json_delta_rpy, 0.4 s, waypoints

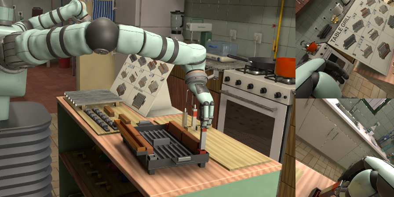R 505 -592 1014, 0 -4 -100, -28 -96 4, 8, tips 13 29 104, 18 50 105, 4 50 105. L 509 369 1118, 0 -1 -100, -90 44 0, 40, tips 13 -13 104, 18 -65 105, 3 -66 105. Base. Camera -73 -1350 1340, 44 86 -27, 89 -45 4

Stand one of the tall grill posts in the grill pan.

{"right": {"position": {"x": 0.9, "y": 1.8, "z": 0.0}, "grip": 0.00, "thumb": {"thumb_x": 1.0, "thumb_y": 12.1, "thumb_z": -3.9}, "index": {"index_x": -0.6, "index_y": -8.5, "index_z": -2.9}, "middle": {"middle_x": 0.2, "middle_y": -4.7, "middle_z": -2.0}}, "left": {"position": {"x": -0.4, "y": 0.0, "z": 0.2}, "rotation": {"roll": -0.1, "pitch": 0.0, "yaw": 0.0}, "thumb": {"thumb_x": 0.1, "thumb_y": 0.2, "thumb_z": 0.0}, "index": {"index_x": 0.0, "index_y": -0.1, "index_z": 0.0}, "middle": {"middle_x": 0.0, "middle_y": -0.1, "middle_z": 0.0}}, "base": {"forward": 0.0, "left": 0.4, "turn_left": 0.0}}
